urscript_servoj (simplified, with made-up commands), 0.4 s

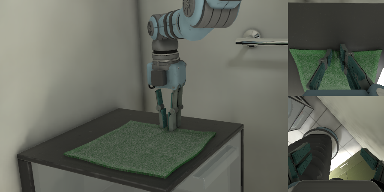R joints -7 0 90 0 -83 0, 266 -212 769, 0 0 -100, 0 -100 0, 120. L joints 51 8 31 5 -83 129, 513 279 901, 0 0 -100, -70 -71 0, 20. Torso joints 483. Camera -444 525 1227, 95 -19 -25, -21 -98 -6
right: servoj([-0.1201, 0.0002, 1.5658, -0.0001, -1.4457, 0.0000])
right: rq_move(0)
left: servoj([0.8899, 0.1331, 0.5464, 0.0854, -1.4456, 2.2510])
left: rq_move(213)
set_torso([0.483])

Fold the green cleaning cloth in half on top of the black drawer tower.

right: servoj([-0.1189, -0.0008, 1.5648, -0.0013, -1.4464, 0.0000])
left: servoj([0.8668, 0.1402, 0.5893, 0.0994, -1.4605, 2.2474])
left: rq_move(244)
